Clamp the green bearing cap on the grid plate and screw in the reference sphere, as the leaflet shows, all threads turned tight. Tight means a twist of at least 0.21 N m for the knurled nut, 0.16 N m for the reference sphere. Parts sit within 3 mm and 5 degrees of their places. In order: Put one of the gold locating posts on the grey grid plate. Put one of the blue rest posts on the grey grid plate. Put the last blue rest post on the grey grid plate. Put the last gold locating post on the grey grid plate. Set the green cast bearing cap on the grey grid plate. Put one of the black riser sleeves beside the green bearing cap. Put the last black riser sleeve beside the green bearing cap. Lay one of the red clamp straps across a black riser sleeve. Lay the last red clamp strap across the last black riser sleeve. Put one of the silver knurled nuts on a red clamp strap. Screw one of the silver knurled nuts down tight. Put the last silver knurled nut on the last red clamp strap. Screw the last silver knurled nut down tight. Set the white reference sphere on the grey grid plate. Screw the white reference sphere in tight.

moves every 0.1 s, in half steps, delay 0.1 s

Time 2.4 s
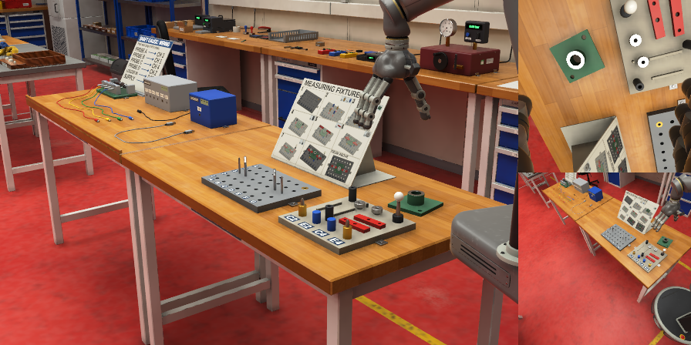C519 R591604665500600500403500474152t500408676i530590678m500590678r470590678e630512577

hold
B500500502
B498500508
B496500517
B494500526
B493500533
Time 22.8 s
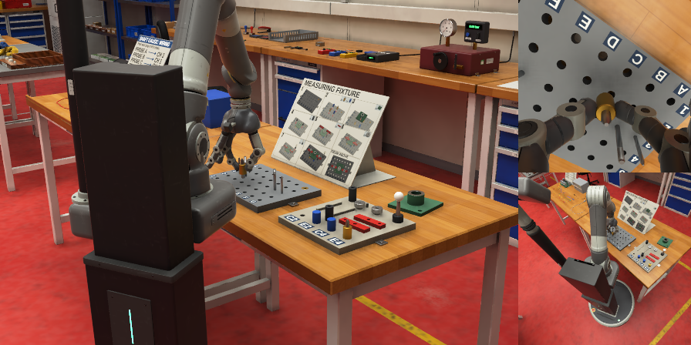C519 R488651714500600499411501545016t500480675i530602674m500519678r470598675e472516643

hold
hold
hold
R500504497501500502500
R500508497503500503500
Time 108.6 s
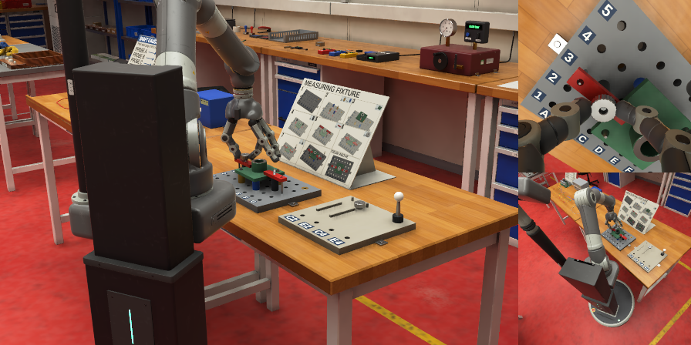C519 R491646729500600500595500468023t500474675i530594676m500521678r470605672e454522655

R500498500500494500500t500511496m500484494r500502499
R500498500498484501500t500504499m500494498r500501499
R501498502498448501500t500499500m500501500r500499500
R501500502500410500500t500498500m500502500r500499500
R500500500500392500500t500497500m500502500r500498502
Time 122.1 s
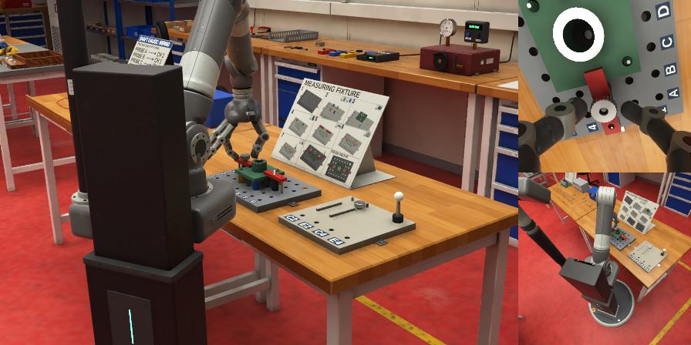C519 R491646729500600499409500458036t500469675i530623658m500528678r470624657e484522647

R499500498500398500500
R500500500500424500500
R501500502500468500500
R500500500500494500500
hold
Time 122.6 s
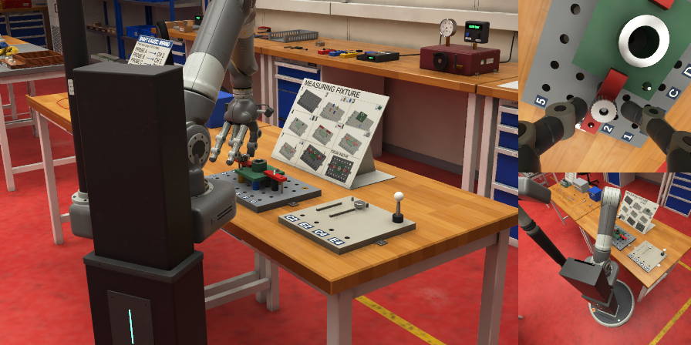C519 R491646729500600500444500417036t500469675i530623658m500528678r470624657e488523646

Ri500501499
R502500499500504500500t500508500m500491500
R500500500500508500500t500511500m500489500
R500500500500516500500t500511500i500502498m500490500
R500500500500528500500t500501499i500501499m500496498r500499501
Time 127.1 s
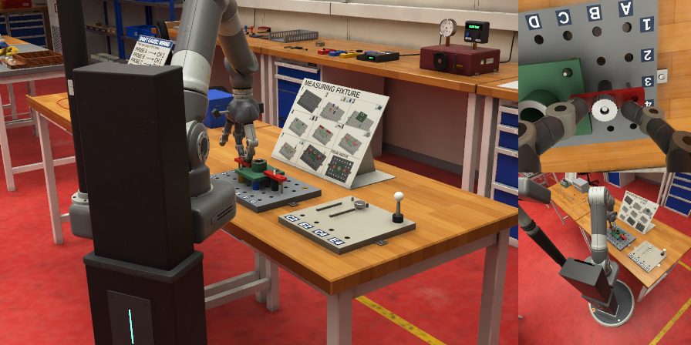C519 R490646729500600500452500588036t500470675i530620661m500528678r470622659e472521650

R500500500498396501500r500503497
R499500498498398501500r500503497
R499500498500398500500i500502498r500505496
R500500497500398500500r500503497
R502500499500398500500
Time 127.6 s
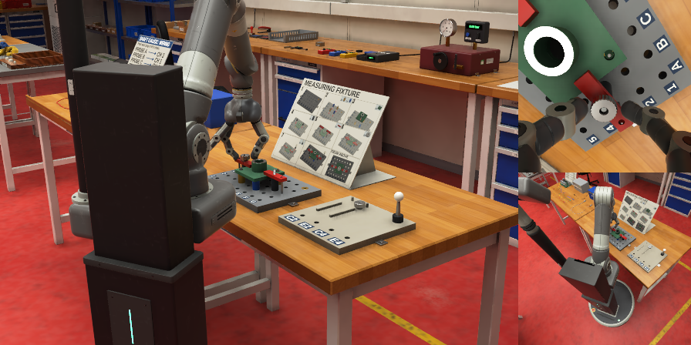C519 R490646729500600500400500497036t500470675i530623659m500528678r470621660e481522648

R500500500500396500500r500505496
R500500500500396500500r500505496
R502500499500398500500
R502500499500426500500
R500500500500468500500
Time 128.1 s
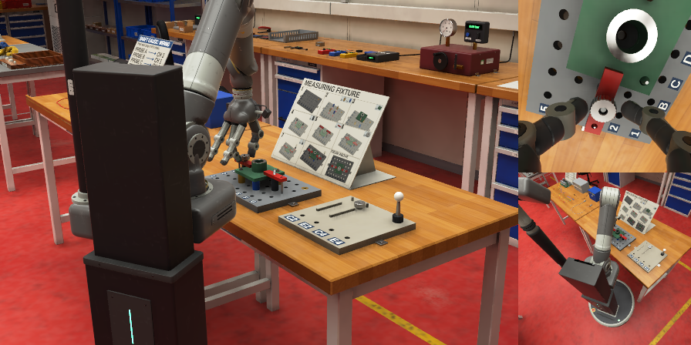C519 R491646729500600500442500419036t500470675i530623659m500528678r470624658e488523646

hold
hold
Ri500502498m500499500
R502500499500504500500t500508501m500490500
R500500500500510500500t500511501m500488500
R500500500500522500500m500494500
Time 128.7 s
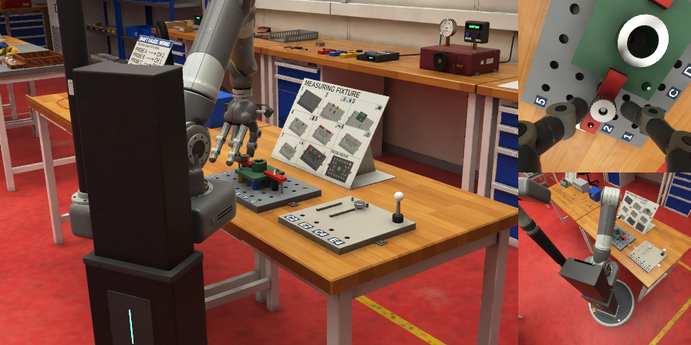C519 R491646729500600500442500418028t500472676i530622659m500524678r470624657e488523646

R500500500500536500500t500502499m500496498
R497500500500564500500t500507496i500499500m500486494r500497502
R497500500500592500500t500512494i500496503m500478491r500493506
R500500500500604500500t500514494i500493506m500478491r500493506
R501498502500606500500t500515495i500494504r500492506
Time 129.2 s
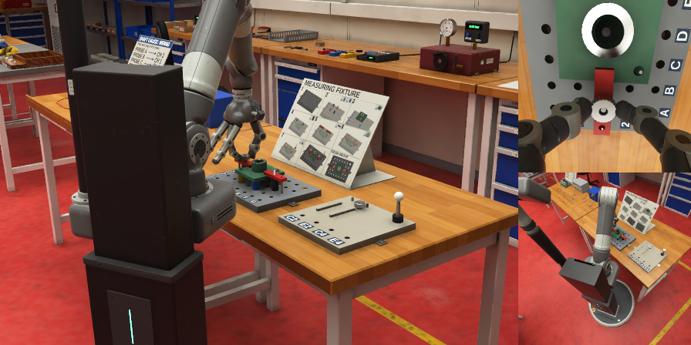C519 R490646729500600500406500465022t500475676i530616665m500520678r470620661e483522648

R501498502500604500500t500514495i500495503r500492506
R501498502500604500500i500496503r500492506
R501498502500604500500i500492505r500492505
R501498502502604499500i500493504r500492505
R503498500500604497500i500497502r500494504
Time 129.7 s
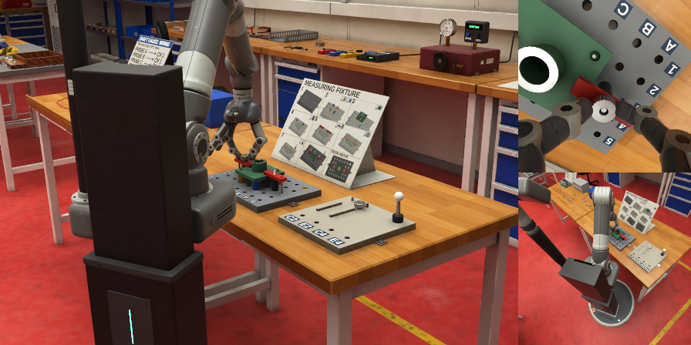C519 R490646729500600500421500561022t500475675i530606671m500521678r470607670e476521649

R503498500499604498500i500497502r500493504
R503498500500604500500r500496502
R503498500500606500500i500499500m500478492e467498507
R503498500500604500500r500498501
R503498497500604500500i500499500r500497501
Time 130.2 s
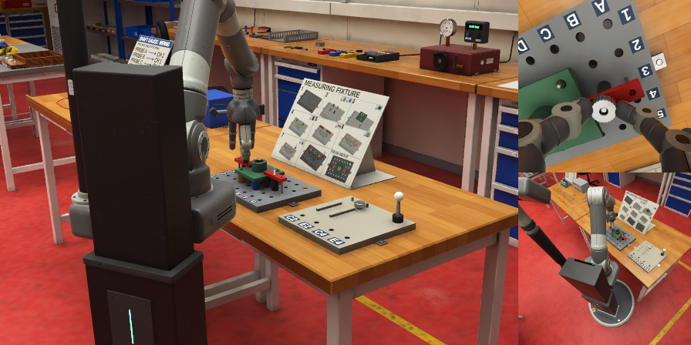C519 R490647730500600500510500599022t500475675i530602673m500520678r470601674e468521652

R503498497500604500500i500496502
R503498497499604498500
R503498497499606498500i500496502r500497501
R502498496500608500500
R502498496500610500500
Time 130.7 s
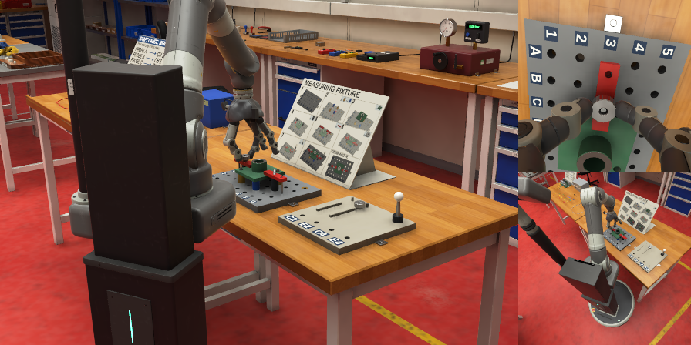C519 R491646730500600500585500553022t500475676i530599675m500520678r470597675e462522653

R502498496499610498500i500498501
R500498497500596500500
R500498497500552500500
R500498497500514500500
hold
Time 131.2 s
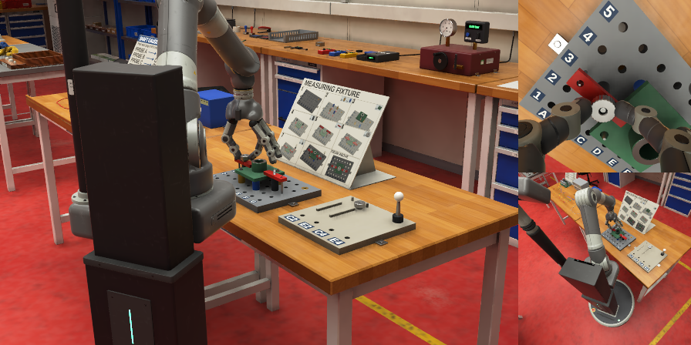C519 R491647729500600500595500469022t500475676i530597676m500520678r470595676e455523655

hold
R500498497500496500500t500510497m500486495
R500498497500486500500t500502499m500497499
R500498497498448501500t500499500m500501500
R500498500498408501500t500498500m500502500
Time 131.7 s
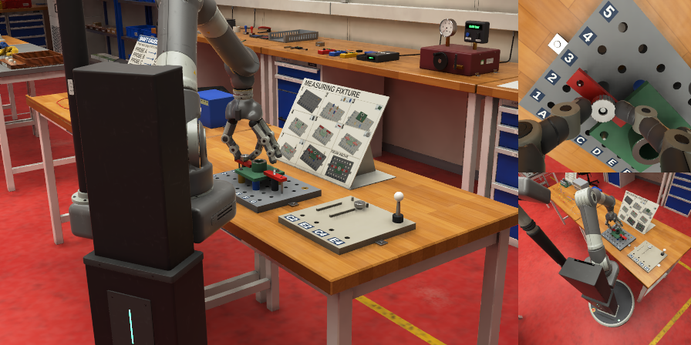C519 R491646729500600500598500478024t500474676i530597676m500521678r470595676e456522655

R500500500500392500500t500497500m500503500
R500500500500390500500t500495500i500504498m500506500r500504498
R500500500498392501500t500495500i500515491m500507500r500515492
R500500500498392501500t500498500i500520487m500504500r500520488
R500500500500392500500t500501500i500519487r500519488
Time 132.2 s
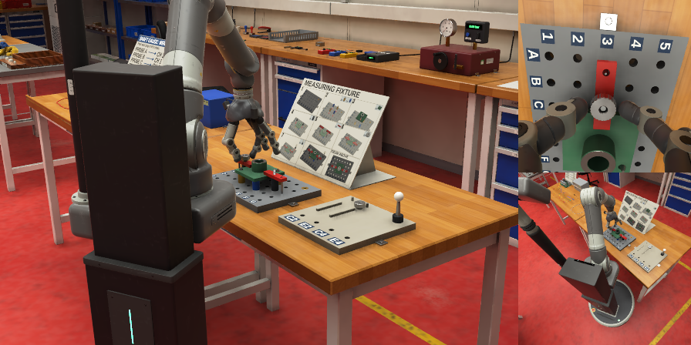C519 R491646730500600500570500572037t500468676i530605671m500528678r470604671e465521653

R497500500500392500500i500513490r500515489
R497500500500392500500i500509493r500510493
R500500500498392501500r500506495
R500498500498392501500
R500500500500392500500i500501499
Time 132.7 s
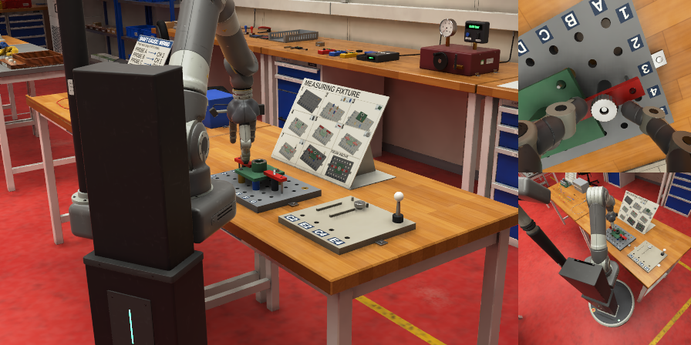C519 R491646729500600500482500598036t500469676i530624658m500529678r470623658e471521651

R499500498500394500500
R499500498500396500500
R502500499500398500500
R502500499498398501500
R500500500498398501500
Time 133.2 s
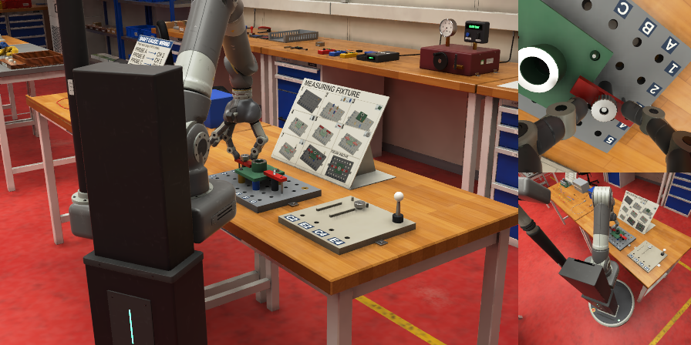C519 R490646729500600500404500526036t500469676i530625657m500529678r470624657e480522648

R500500500500398500500
R500500497500398500500
R500500497500398500500e519504494
R500500500500398500500
R500500500500424500500
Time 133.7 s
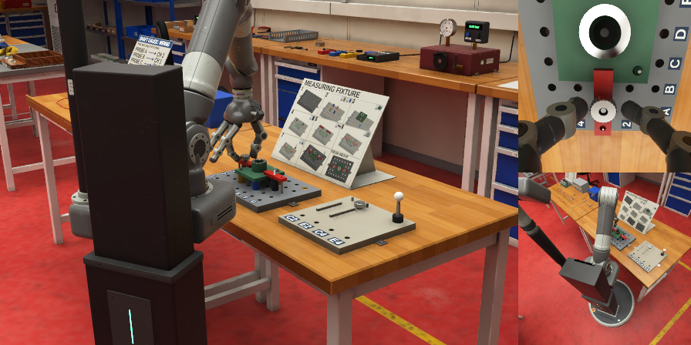C519 R491646729501600500426500433036t500469676i530625657m500529678r470624657e486523646

R500500500498468501500
hold
R500500500500500500500
hold
Rt500501500m500498500
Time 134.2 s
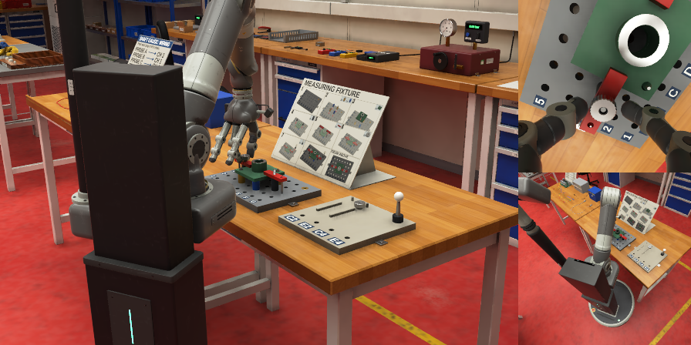C519 R490646729500600499444500417036t500469676i530625657m500529678r470624657e488523646

R501500502500504500500t500510500m500490500
R500500500500508500500t500504499i500500501m500495499
R500498500500516500500t500512496i500495504m500483494r500495504
R499498498500528500500t500519493i500493506m500473488r500493506
R498500501500552500500t500524490i500491508m500467484r500492506
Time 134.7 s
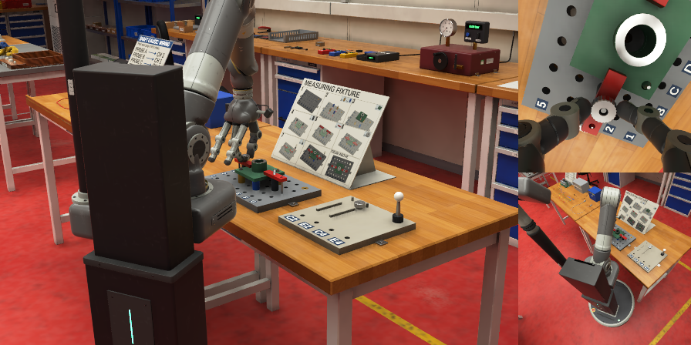C519 R491646729500600499439500421025t500474676i530624658m500522678r470623658e487523647

R498498501500582500500i500494505r500492506
R498498501502600499500t500523491i500495504m500467485r500492506
R498498501502604499500i500495504r500492505
R498498501500604500500r500492505
R501498502500604500500i500497502r500492505
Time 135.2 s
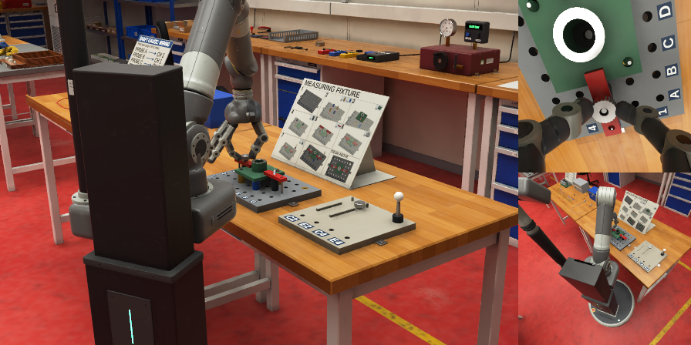C519 R490647729500600500400500496022t500476675i530610669m500521677r470609668e480522648

R501498502500604500500r500492505
R501498502502604499500m500467484r500492505
R501498502500606497500r500493504
R501498502500604500500
R504498502500604500500
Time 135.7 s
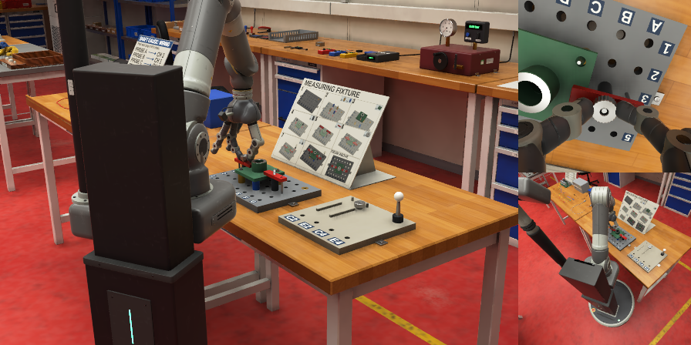C519 R490647729500600500436500577022t500476675i530606672m500521677r470599675e474521650

R503498500500604500500
R503498500499604498500
R503498500499604498500
R504498499502604499500
R504498499502606499500
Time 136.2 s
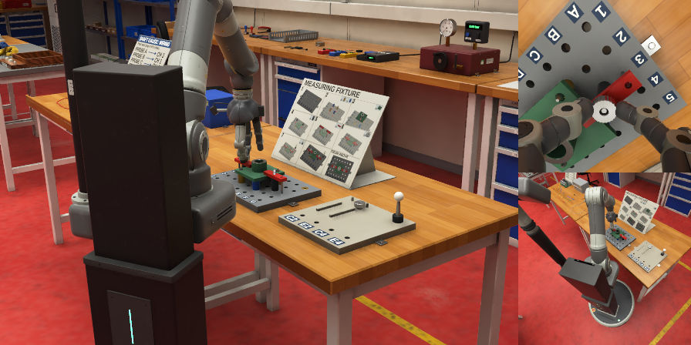C519 R490647730500600500540500591022t500476675i530606672m500521677r470597676e466521652

R504498499500606500500
R503498497500604500500
R505498496500604500500
R505498496500604500500e464506510
R502498496499590498500
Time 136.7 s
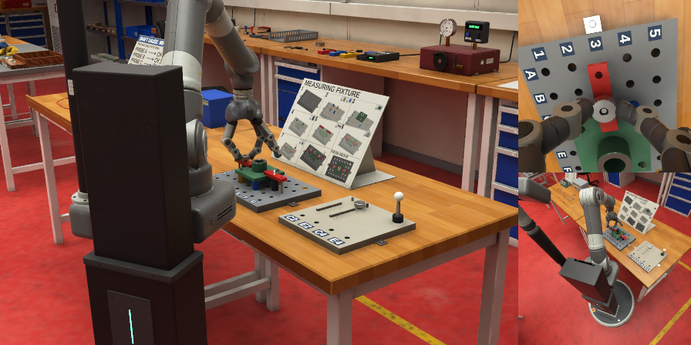C519 R491647730500600500599500514022t500476675i530606672m500521677r470597676e458522654

R502498496499570498500
R502498496500544500500
hold
hold
Rt500522491m500469486
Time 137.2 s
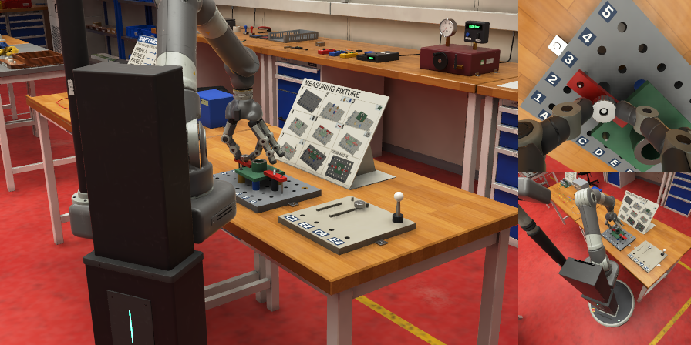C519 R491647730500600500595500468022t500476675i530606672m500521677r470597676e454523655

R502498496498496501500t500511496i500501499m500484494
R502498496498484501500t500499500i500501500m500499500
R502498496500448500500t500498500i500501500m500501500
R500498497500410500500t500498500m500503500
R500500497500394500500t500498500m500504500
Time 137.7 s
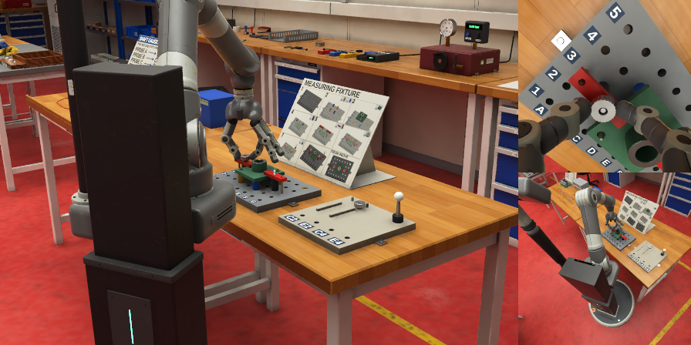C519 R491646729500600500600500495027t500473676i530606671m500523678r470597676e458522654

R500500500498392501500t500498500
R500500500498392501500t500498499
R500500500500392500500i500508495m500502500r500510494
R499500498500394500500t500499500i500507495m500502500r500516490
R497500500500394500500i500513490m500502500r500520487
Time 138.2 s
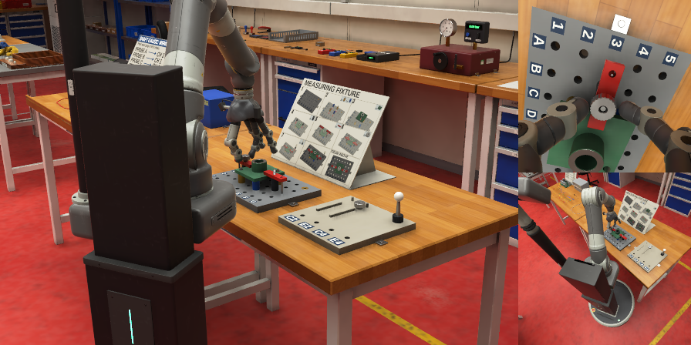C519 R491646729500600500554500584033t500470675i530608671m500527678r470602673e466521652

R498500501500392500500i500510493r500516489
R500500500498392501500i500509493r500511491
R500500500498394501500i500505496r500507494
R500500500500394500500i500507494
R499500498500394500500i500507494r500503498
